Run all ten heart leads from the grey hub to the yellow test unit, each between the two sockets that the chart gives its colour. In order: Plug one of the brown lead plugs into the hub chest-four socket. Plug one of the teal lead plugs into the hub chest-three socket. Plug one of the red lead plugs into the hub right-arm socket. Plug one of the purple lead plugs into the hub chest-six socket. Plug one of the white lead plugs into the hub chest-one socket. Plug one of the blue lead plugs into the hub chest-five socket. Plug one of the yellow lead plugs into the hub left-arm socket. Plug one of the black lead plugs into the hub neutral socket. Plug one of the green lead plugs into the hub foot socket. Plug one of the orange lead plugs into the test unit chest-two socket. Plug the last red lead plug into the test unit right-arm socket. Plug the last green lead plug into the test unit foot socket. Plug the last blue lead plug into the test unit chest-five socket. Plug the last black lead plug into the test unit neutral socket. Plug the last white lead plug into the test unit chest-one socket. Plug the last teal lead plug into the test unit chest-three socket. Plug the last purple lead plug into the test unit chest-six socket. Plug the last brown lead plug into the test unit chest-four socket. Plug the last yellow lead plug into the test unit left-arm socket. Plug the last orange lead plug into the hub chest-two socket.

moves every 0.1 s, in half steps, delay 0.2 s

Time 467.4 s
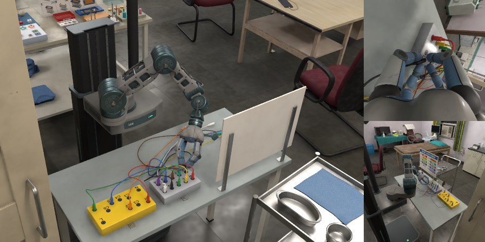C537 R519809587478564426419446477022t500478659i519500658m500519658r487500654e492718642

R505510502i499500499m500495500
R506508504t500501500m500495500
R507508506m500494500
R505504509m500494499
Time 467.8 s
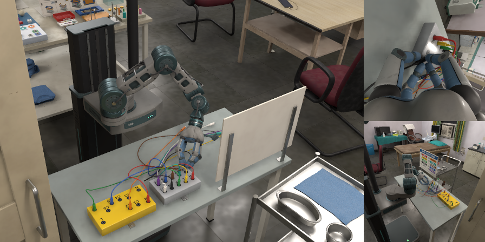C537 R519810588478564426419446477019t500475658i517500659m500514658r490500652e492719642

R505498509t500503499i497500499m500497498r491500505
R504488509t500507497i492500496m500492495r497500502
R503472507t500510495i487500494m500487492r504500499
R500460506t500508496i488500494r511500494
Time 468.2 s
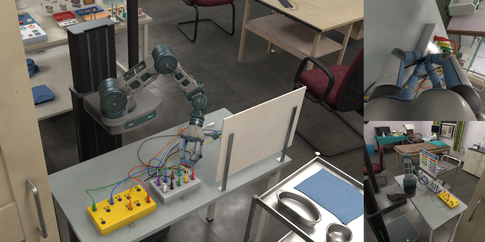C537 R520810589478564426419446477016t500475658i516500657m500510658r488500653e492719643

R501472504t500504498i492500496m500492495r509500495
R500490500t500503499r509501495
Rr508501496
Rr508501496
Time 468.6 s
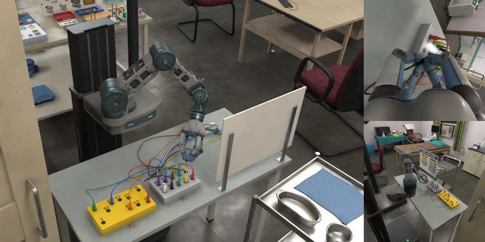C537 R520804590479565427419446476010t500478656i512500656m500507656r485500655e490715643

Rr508502496
Rr508502496
Rr509502496
Rr509502496
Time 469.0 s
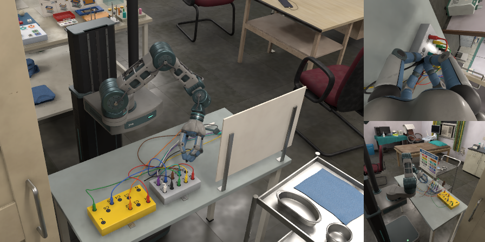C537 R520804590478564427419446476010t500478657i512500656m500507656r486500655e490715643

Rr509503495
Rt500502499i497500498m500496498r504502498
R498502501498496501500r504502498
R496506500493490503500r504502498
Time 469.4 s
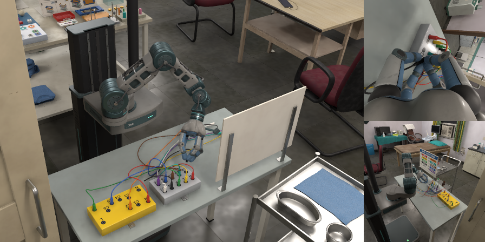C537 R520804590478564427419446476011t500477657i512500656m500507656r486500655e490715643

R493510498488484502500r504502498
R490512497488482502500r504502498
R490512497488482502500r504502498
R490512495488482502500r504502498
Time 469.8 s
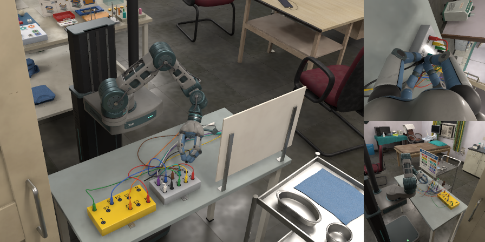C537 R519805590484560421422444473011t500477657i513500656m500507656r486500655e490716645

R492514497490484502500r504502498
R494516496494490500500r504502498
R499518496r505502498
R499516498r505502498
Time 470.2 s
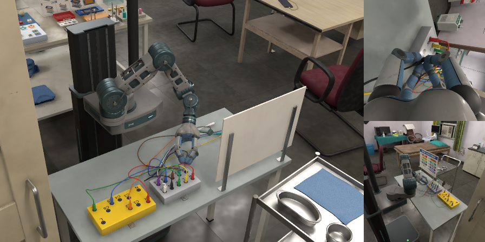C537 R518808589492553416426440469011t500477657i513500656m500507656r486500655e489718649

R502510499r505502498
R502510499i495500498r505502497
R502510499t500503499i493500497m500493496r507502496
Rt500505499i492500497m500492496r505500498
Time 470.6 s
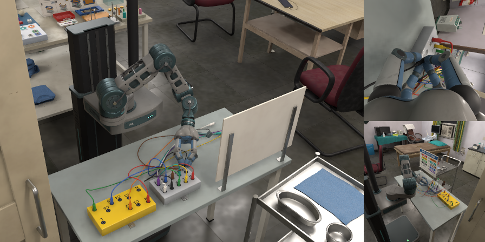C537 R517810588493553415426440469011t500477657i513500655m500507656r486500655e490721649

Rt500506498i491500496m500491495r506500497
Rt500506498i489500495m500489494r507500497
Rt500506497i488500493m500488492r509500495
hold
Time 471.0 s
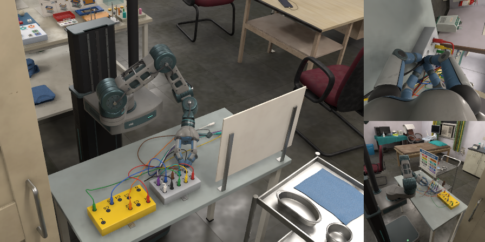C537 R517811588493553415426440469009t500480656i512500655m500507656r487500655e490721649

R500504500i488500493
R501504502i488500494m500488493
R500502504
R501500508
R500492511
R502482510
R500466506t500504499i490500495m500490495r508500496
R500458504t500503499i493500496m500492496r506500497
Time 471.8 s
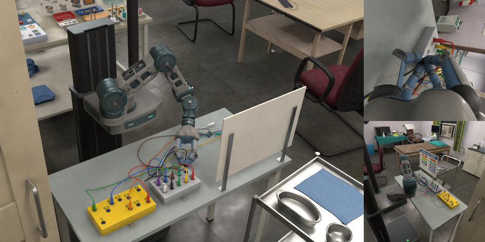C537 R518810590493553415426440469009t500479656i512500656m500507656r487500655e490721650

R499468503r504500498
hold
R500498500
Rt500504498i492500496
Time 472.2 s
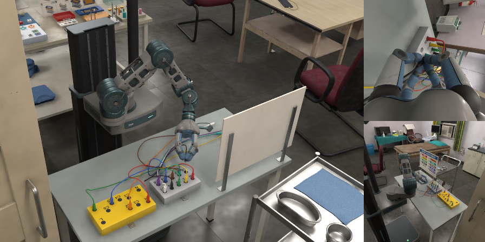C537 R518804591493553416426440468009t500479657i513500656m500507656r486500655e487716650

hold
R496488500504502500500t500507497i486500493m500486492r511500494
R485460499516502502500t500513494i478500487m500478486r519500489
R464436495527504504500i478500486m500477485r519500488
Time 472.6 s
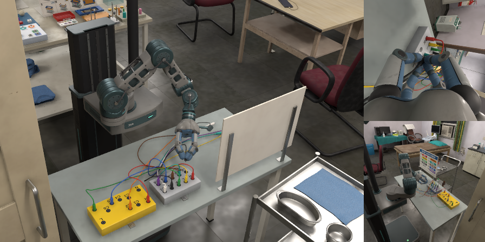C537 R518803591493553415426440468009t500479656i513500656m500507656r486500655e487716650

R437426488539506506500t500515493i475500484m500475482r522500486
R421432479548508507500t500517491i472500480m500472478r525500483
R413446469550508508500t500519490i469500477m500469475r528500480
R413462458552506506500
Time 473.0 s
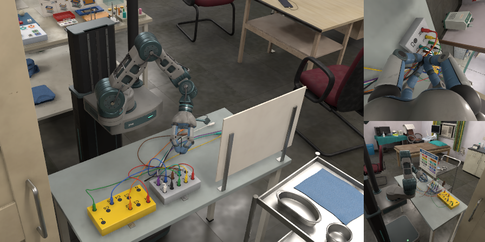C537 R510793590489567426427444460007t500480656i512500655m500507656r487500654e472703641

R416474449552506501500
R419486439552504497500
R421498430551504493500
R428512418551502489500
